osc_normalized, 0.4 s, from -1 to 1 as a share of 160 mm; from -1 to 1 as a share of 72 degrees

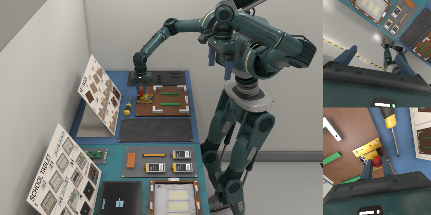R 435 -343 59, 0 0 -100, 84 -54 0, 26. L 359 379 521, 0 0 -100, 0 -100 0, 110. Base. Camera 960 1428 1109, -29 -80 -53, -94 34 0

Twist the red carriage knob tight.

[-0.001, -0.003, 0.000, 0.001, -0.003, -0.602, 1.00, 0.000, 0.000, 0.000, 0.000, 0.000, 0.000, -1.00, 0.000, 0.000, 0.000]
